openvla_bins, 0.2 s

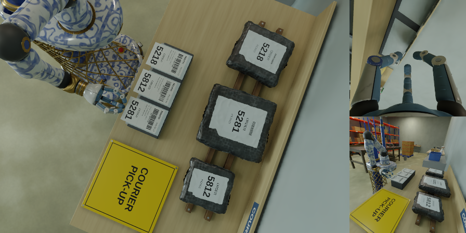R -213 -44 1047, 91 40 13, 17 -6 -98, 28, tips 0 -22 146, 19 11 146, -19 11 146. Base. Camera 1962, 1 -12 -99

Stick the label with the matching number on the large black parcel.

137 133 128 126 130 128 50 128 128 128 128 128 128 128 128 128 128 128 128
